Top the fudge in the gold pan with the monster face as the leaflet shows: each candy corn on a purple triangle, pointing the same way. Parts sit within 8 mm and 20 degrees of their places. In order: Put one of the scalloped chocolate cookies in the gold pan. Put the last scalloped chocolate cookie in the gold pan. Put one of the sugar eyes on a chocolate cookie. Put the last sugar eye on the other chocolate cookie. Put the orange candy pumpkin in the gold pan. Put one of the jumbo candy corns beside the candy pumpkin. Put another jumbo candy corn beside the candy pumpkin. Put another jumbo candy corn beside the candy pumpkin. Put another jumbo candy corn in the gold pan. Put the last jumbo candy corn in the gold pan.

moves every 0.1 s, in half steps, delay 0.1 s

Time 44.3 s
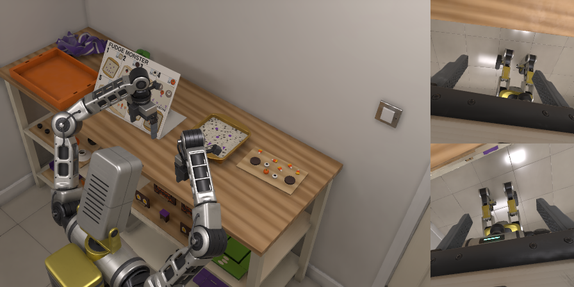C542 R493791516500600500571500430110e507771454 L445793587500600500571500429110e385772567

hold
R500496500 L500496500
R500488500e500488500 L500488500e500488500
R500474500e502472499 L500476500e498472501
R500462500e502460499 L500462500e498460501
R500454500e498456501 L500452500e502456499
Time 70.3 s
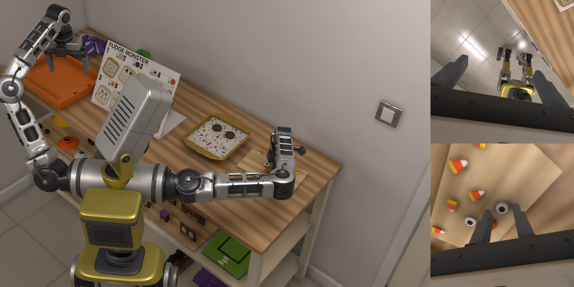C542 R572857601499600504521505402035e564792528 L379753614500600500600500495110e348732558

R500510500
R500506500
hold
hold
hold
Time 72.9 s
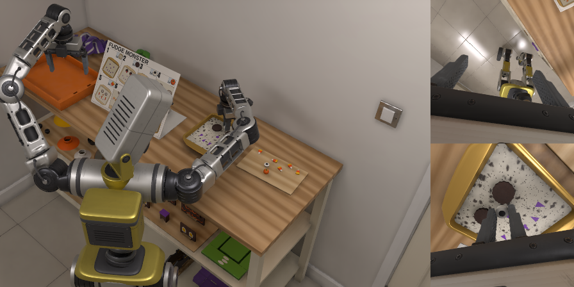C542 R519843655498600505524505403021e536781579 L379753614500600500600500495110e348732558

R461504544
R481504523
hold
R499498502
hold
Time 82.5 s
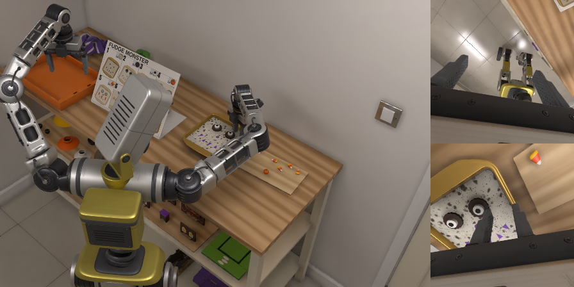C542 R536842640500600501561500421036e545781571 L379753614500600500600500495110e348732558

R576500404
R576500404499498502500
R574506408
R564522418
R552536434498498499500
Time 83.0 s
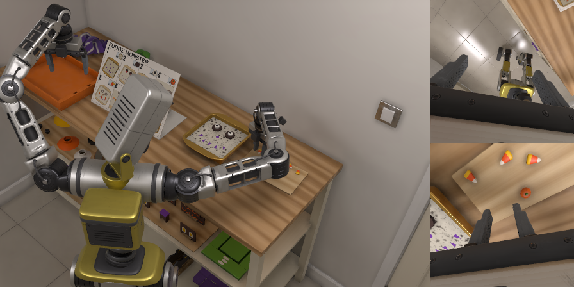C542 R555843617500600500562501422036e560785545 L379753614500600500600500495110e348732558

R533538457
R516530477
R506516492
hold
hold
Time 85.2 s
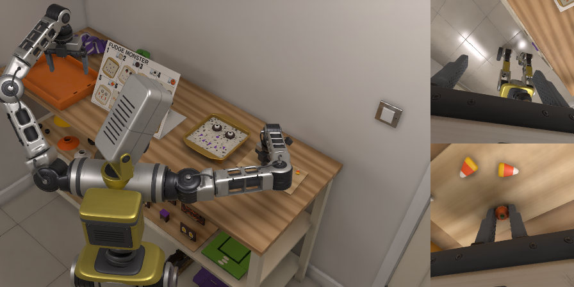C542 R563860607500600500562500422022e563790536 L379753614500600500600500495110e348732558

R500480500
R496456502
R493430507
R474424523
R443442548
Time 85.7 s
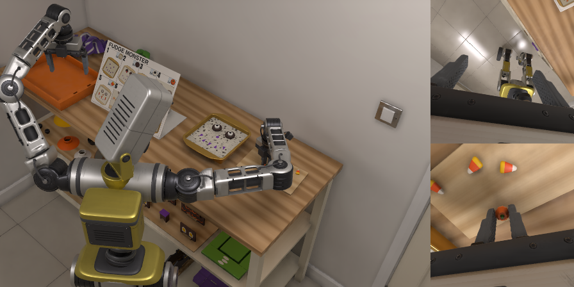C542 R563851607500600500562500422022e563788536 L379753614500600500600500495110e348731558

R420466570e477468572
R411486579e468468585
R408496579502502501500e461476588
R408502579e454484588
R408500579e447488587
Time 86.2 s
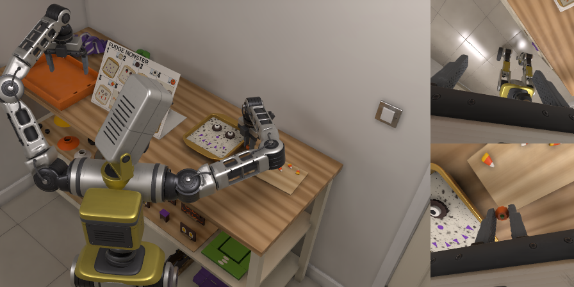C542 R545842623500600499562499422022e556781554 L379753614500600500600500495110e348732558

R408500579e438492586
R412502575
R421504569
R440510553
R462514532
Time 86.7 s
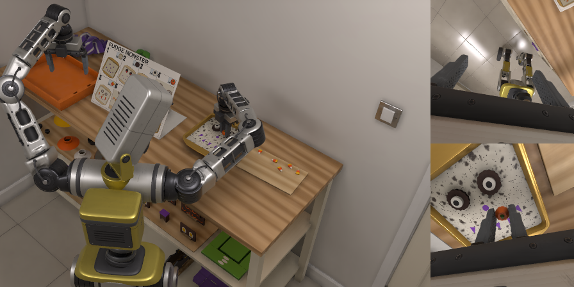C542 R520843643500600500561500421022e539780577 L379753614500600500600500495110e348732558

R481514516
hold
hold
hold
hold
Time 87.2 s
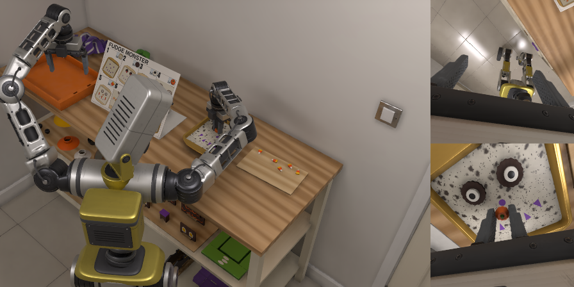C542 R512845649499600500561500421022e534781581 L379753614500600500600500495110e348732558

R502510501500502500500
R503522500
R503530500
R503528500
R500522500
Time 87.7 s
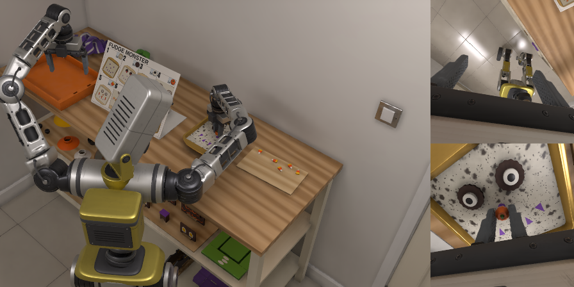C542 R513849649500600500561500421022e534783581 L379753614500600500600500495110e348732558

R500516500
R500510500
R500506500498500499514
R500502500500500500508
hold
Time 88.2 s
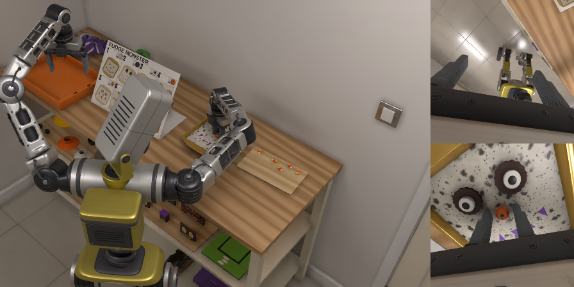C542 R513853650500600500561500421036e533785582 L379753614500600500600500495110e348732558

hold
hold
hold
R500486500
R504472498500502500500
R520454490500506500505
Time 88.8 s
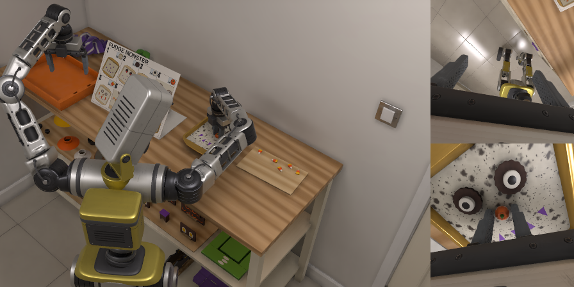C542 R513852650500600500561500421030e534784582 L379753614500600500600500495110e348732558

R545448478498510499504
R577462464498514499500
R600484454500518500500e555488444
R609496451500520500500
R609498451500520500504
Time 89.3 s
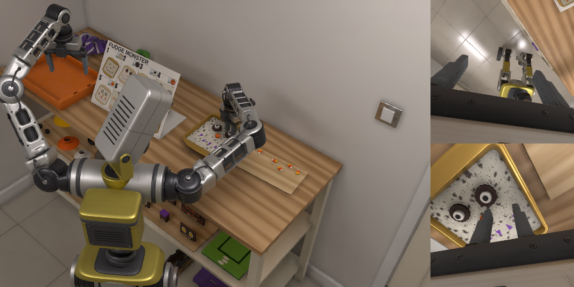C542 R529842642500600500552500414034e543780572 L379753614500600500600500495110e348732558

R611500449500520500500
R611500449500520500500
R609500448498520499500
R608500449498520499500
R609500451501520498500
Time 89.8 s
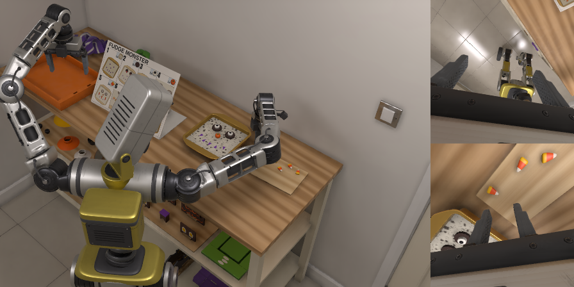C542 R559842629500600500535500406038e555782557 L379753614500600500600500495110e348732558

R607506451501518498504
R593522456498516499500
R576536466498514499500e502508494
R550538479498508499497
R525528489
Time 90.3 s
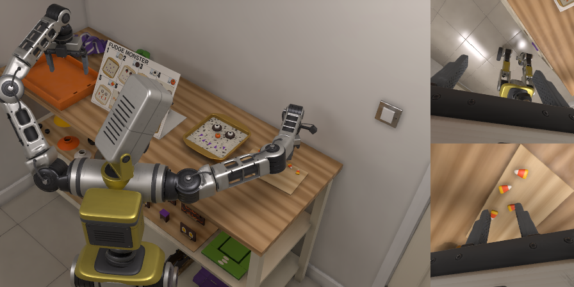C542 R585847617500600500519500402042e558785551 L379753614500600500600500495110e348732558

R508516496
hold
hold
hold
hold
R502514501502490501500
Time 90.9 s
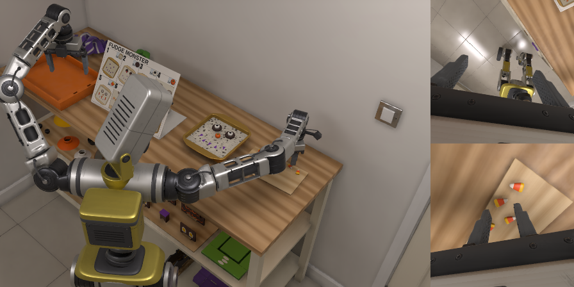C542 R589850616500600499518499402039e558786551 L379753614500600500600500495110e348732558

R503528502502480501500
R503536502500482500500
R502536501500488500500
R500530500
R500522500500498500500
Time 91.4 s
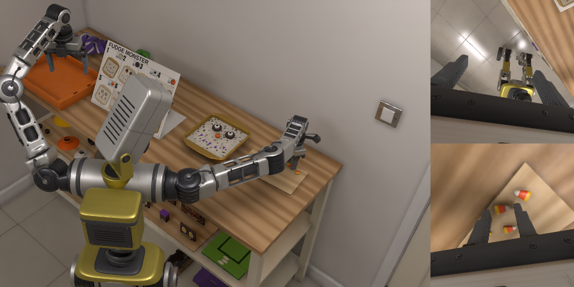C542 R589858616500600500530500405039e558789553 L379753614500600500600500495110e348732558

R500512500
hold
R500502500
hold
R500500500
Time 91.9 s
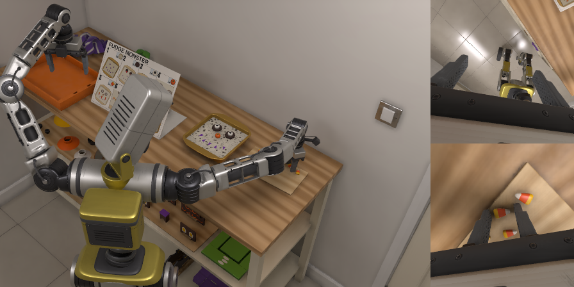C542 R589861616500600500530500405039e557790553 L379753614500600500600500495110e348732558

hold
hold
hold
R500500500500500500480
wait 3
R500492500
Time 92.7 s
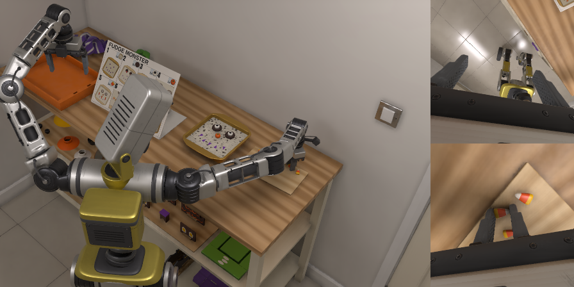C542 R589861616500600500530500405025e557790553 L379753614500600500600500495110e348732558

R500476500500500500490
R494450501500502500500
R485422504500508500500
R457420511500518500500
R418446522500530500500
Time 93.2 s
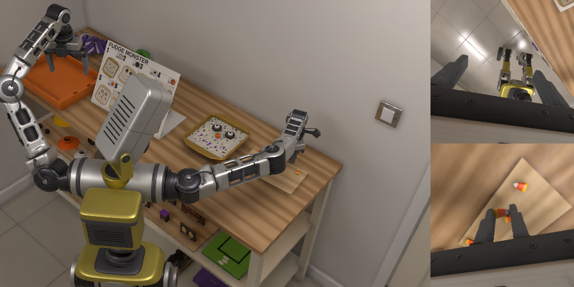C542 R587848617500600501526501403025e558787551 L379753614500600500600500495110e348732558

R387474530500536500500
R375490533500538500500e494486508
R372498534499540502500e487482525
R374500535500540503500e483484534
R374502535502540501500e478484541
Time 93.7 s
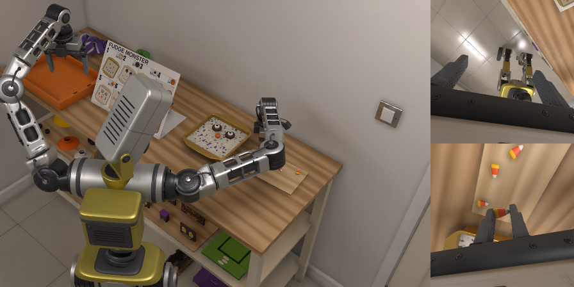C542 R559842624501600500496500400025e557782552 L379753614500600500600500495110e348732558

R373502532502540501500
R375500533502538501500
R375500533499538502500
R379502534499538502500
R387506530502536501500e450484555
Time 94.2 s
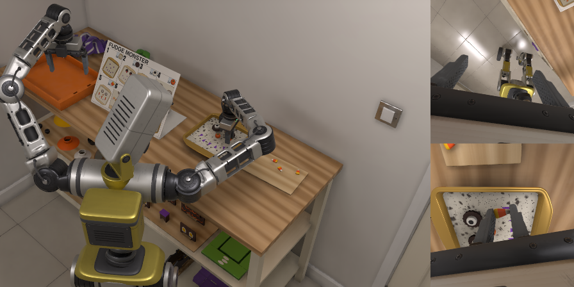C542 R521842633500600500457500410025e549778565 L379753614500600500600500495110e348732558

R412510523502528501500e457492546
R445514515500518500500e471502531
R473514507500510500500e484502516
hold
hold
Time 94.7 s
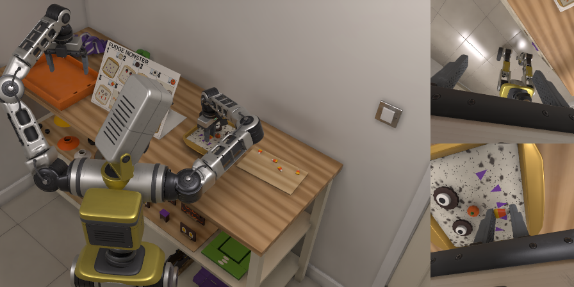C542 R504845637501600500441500419025e539777576 L379753614500600500600500495110e348732558

hold
hold
R500512503
R500524503499502502500
R500530503
R500528503
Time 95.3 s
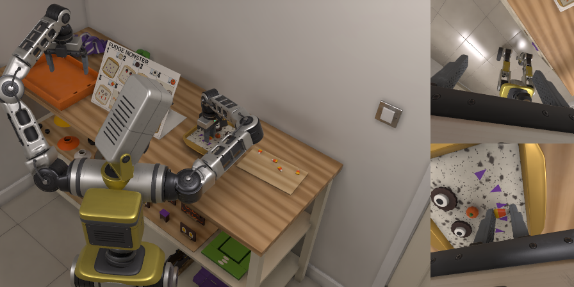C542 R504848638500600500440500420025e538778576 L379753614500600500600500495110e348732558

R500524500
R500518500
R500510500
R500504500500500500515
R500502500500500500508
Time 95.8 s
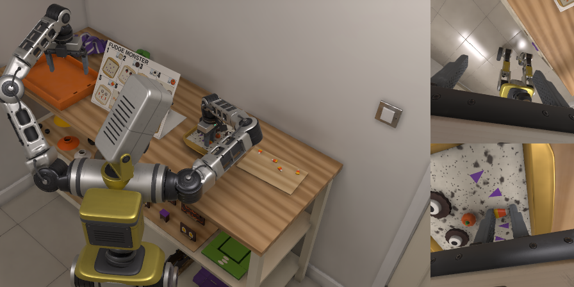C542 R504853638500600500440500420025e538780577 L379753614500600500600500495110e348732558

hold
hold
hold
hold
R500486500
R506470499
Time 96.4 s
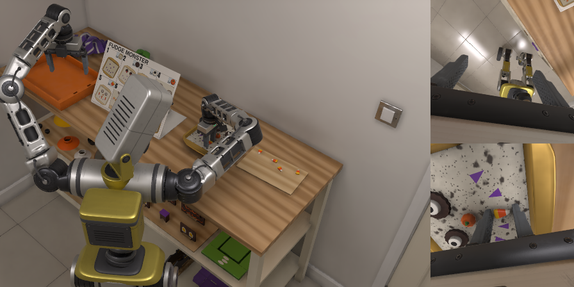C542 R504854638500600500440500420033e538781577 L379753614500600500600500495110e348732558

R526452494500498500500
R551444487500494500503
R583460481500492500500
R609484475500490500495
R621498472500490500500
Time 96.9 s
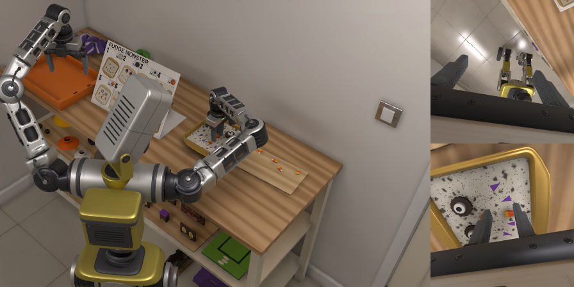C542 R512843637500600500443500418036e544777571 L379753614500600500600500495110e348732558

R621500472500490500500e539506446
R619500472500490500500
R620500473500490500500
R620504473498490499500
R618508474500490497500
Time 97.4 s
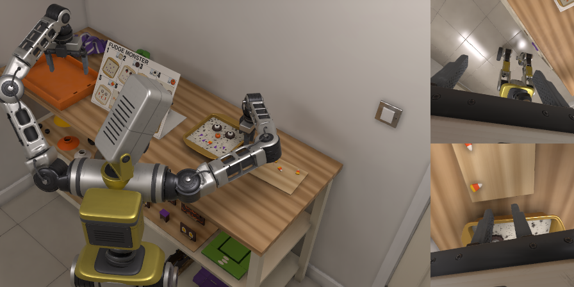C542 R548842629499600501451500413031e554780557 L379753614500600500600500495110e348732558

R604522476501490498503
R586536480500492500500
R555538488500496500496
R525530496
R508516499
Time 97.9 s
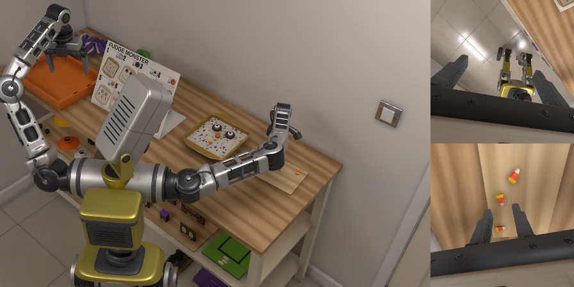C542 R573849623499600500458500409030e557785553 L379753614500600500600500495110e348732558

hold
hold
hold
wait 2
R500512500498498499500
R499526502498496499500
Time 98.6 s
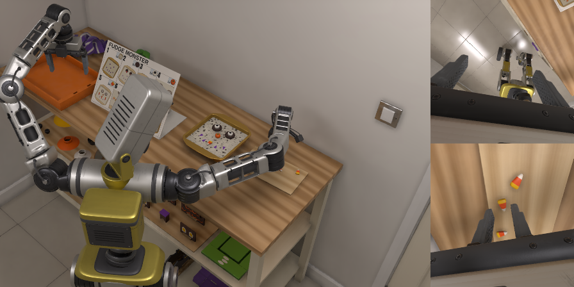C542 R574851623499600501458500409030e557786554 L379753614500600500600500495110e348732558

R497534500
R498534499500498500500
R500528500
R500520500
R500510500
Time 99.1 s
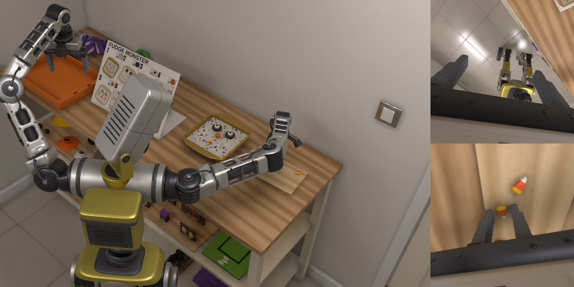C542 R574859623500600500460500408030e556789555 L379753614500600500600500495110e348732558

R500504500
hold
hold
hold
R500500500500500500481
hold
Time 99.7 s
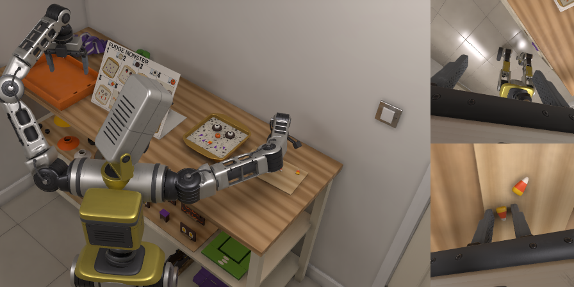C542 R574860623500600500460500408030e556789555 L379753614500600500600500495110e348732558

hold
hold
R500492500
R500478500500500500490e500486500
R497454500500496500500
R489426505500492500500
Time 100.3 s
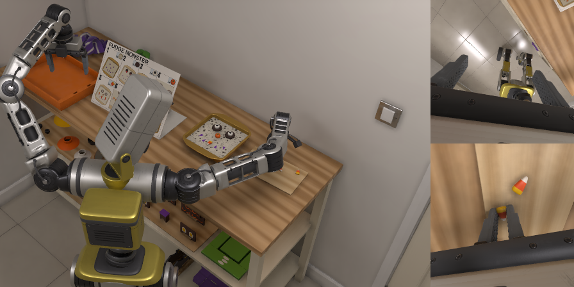C542 R574858623500600500460500408016e556788555 L379753614500600500600500495110e348732558

R463424513500482500500
R424444527500470500500
R396470538498462499500
R386488546498460499500
R382498544499460502500e470484545
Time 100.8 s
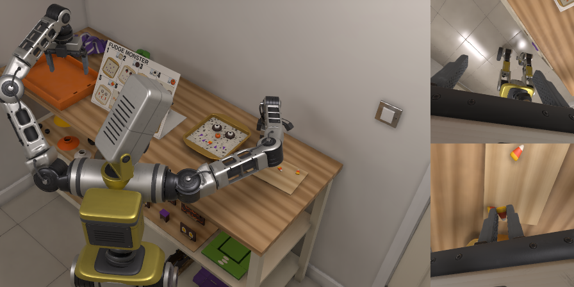C542 R559843628501600500480500402016e555782557 L379753614500600500600500495110e348732558

R382502544500462503500
R382500544502462501500
R382502544500460500500
R382500544500460500500
R382500544500460500500
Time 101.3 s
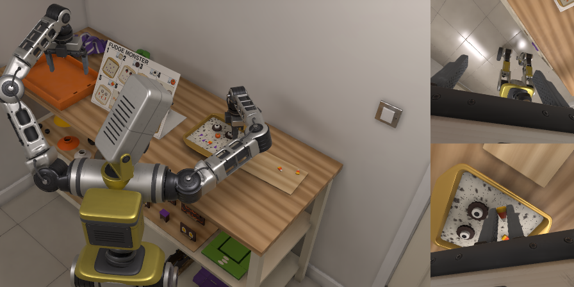C542 R527843640501600500518500402016e544779571 L379752614500600500600500495110e348732558

R388502543500462500500
R398506540500466500500e432498550
R419510530502474501500
R450514518502482501500
R477514508500490503500
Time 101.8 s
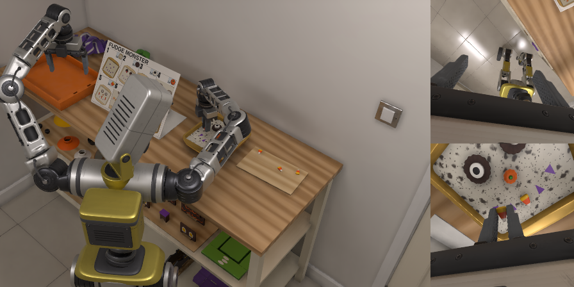C542 R498844650501600500549499413016e527779585 L379753614500600500600500495110e348732558

hold
R499502502500500500500
hold
hold
R500510500
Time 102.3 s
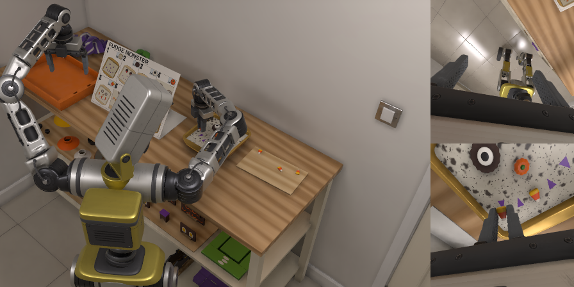C542 R495846651500600500552500415016e525781587 L379753614500600500600500495110e348732558

R502522501
R502528501
R502528501
R500522500
R500516500
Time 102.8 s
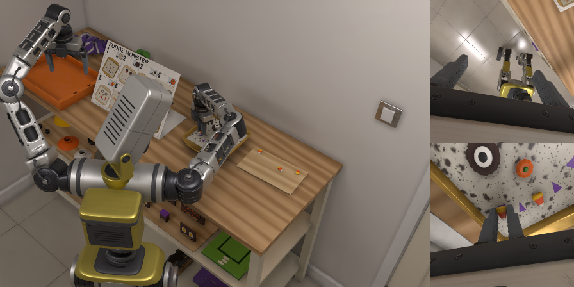C542 R495850652500600500552500415016e525783587 L379753614500600500600500495110e348732558

R500508500
R500504500500500500514
R500502500500500500508
hold
hold
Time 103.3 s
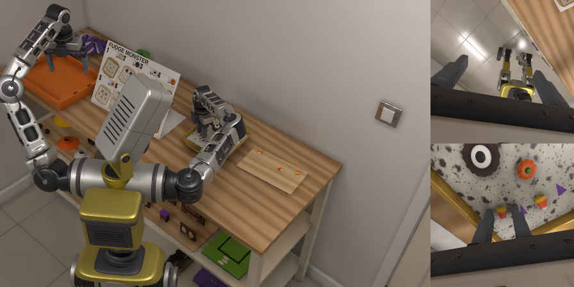C542 R496853652500600500552500415028e525785587 L379753614500600500600500495110e348732558

hold
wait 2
R500484500
R506466499500502500504
R531450491500514500500
R564446482500528500505
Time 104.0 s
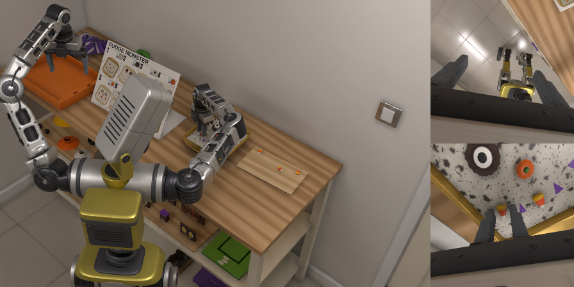C542 R496850652500600500552500415028e525783587 L379753614500600500600500495110e348732558

R599464475500542500500
R618488469500550500505
R628500466500552500500e560496447
R629500465500552500500
R627500463500552500500
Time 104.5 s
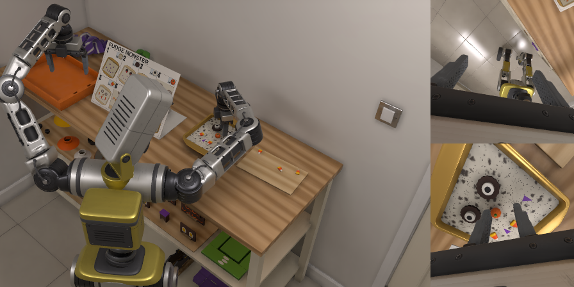C542 R519842646500600500521500402038e540779575 L379753614500600500600500495110e348732558

R625504467500552500500
R613520470498548499500
R595536475498540499504
R563538484500524500500
R533532492500508500497
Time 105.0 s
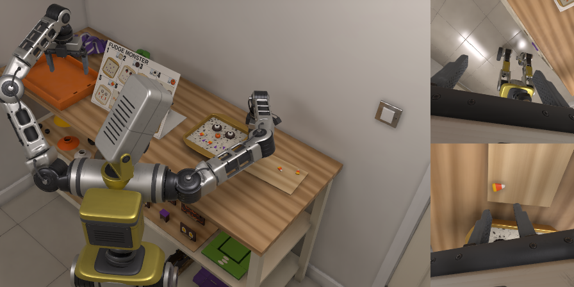C542 R554846637500600500471500404042e549783566 L379753614500600500600500495110e348732558

R511518498
R503506500
hold
hold
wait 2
R498514499500502500500
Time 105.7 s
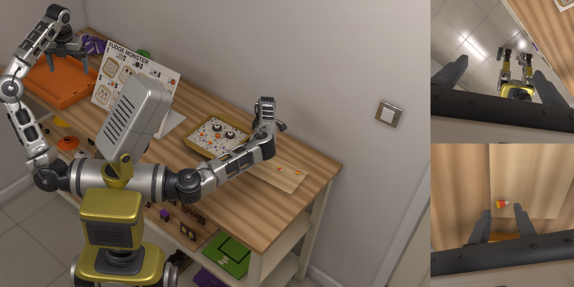C542 R558851636500600500467500405039e550785565 L379753614500600500600500495110e348732558

R498528499500504500500
R498534499501504498500
R499532502
R500528500500502500500
R500520500
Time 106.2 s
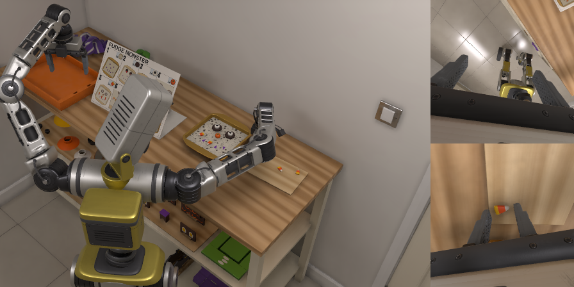C542 R558858636501600500465500406039e550787565 L379753614500600500600500495110e348732558

R500512500
hold
hold
R500500500
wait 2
R500500500500500500481
hold
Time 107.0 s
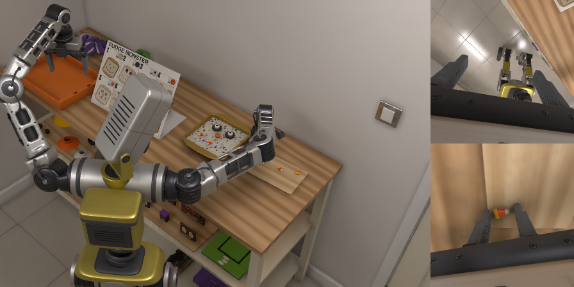C542 R558860636500600500464500407039e550789566 L379753614500600500600500495110e348732558

hold
hold
R500492500
R500480500500500500490
R497458500e501476496
R491432499500498500500
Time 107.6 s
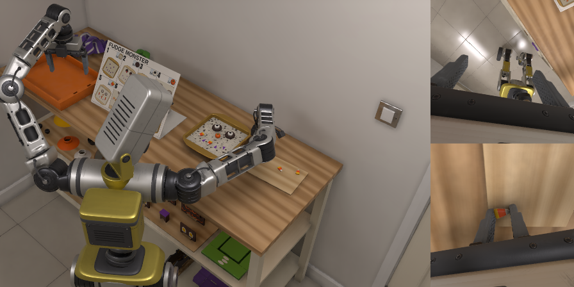C542 R558858636500600500464500407025e550788566 L379753614500600500600500495110e348732558

R465424497500496500500
R429440496500494500500
R400464495497492500500
R386484494497492500500
R387498493499492502500
